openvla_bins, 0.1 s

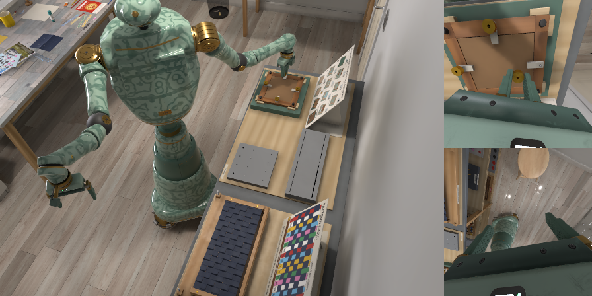R -510 182 1304, 6 61 79, -97 23 -10, 110. L 345 -414 2055, 4 63 78, 59 -65 49, 23. Base. Camera 1510, -6 -62 -79

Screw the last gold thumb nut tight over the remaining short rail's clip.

128 128 128 128 128 128 255 132 119 139 127 120 119 34 128 128 128
